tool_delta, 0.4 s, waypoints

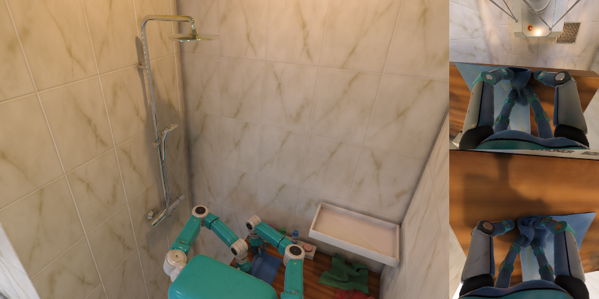R 188 1332 1146, 15 99 -7, 29 -11 -95, 41, tips 0 -30 123, 31 0 124, 0 25 128, -7 0 123. L 104 1332 975, 17 98 -8, -95 14 -29, 41, tips 0 30 123, 31 0 123, 0 -24 127, -6 0 123. Base. Camera 1357, 0 49 87, 100 0 0

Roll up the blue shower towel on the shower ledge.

R494490500501498500482t500500501i500500499m500490497r502500499 L491507499498500501483t500500500i500500500m500511497r501500499
